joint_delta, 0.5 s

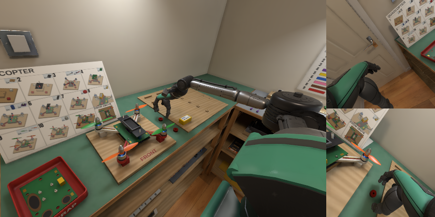R joints 98 89 -96 92 86 -48 6, 517 -507 916, -1 0 -100, 100 -2 -1, 60, tips 15 9 124, 24 84 126, 7 84 126, -10 40 66, -21 39 60. L joints 52 75 -14 130 74 -94 42, 432 286 1086, 1 0 -100, -100 1 -1, 96, tips 15 12 123, 21 -106 124, 4 -106 125, -13 -107 122, -28 -104 102. Torso joints 230. Base. Head -46 26. Camera 128 -66 1303, 56 -64 -52, -71 -70 10

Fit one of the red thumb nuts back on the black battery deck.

R495498497497501506499493t500506500i500495500m500494500r500500499l500500500 L500500500500500500500500 B500500500 E501500
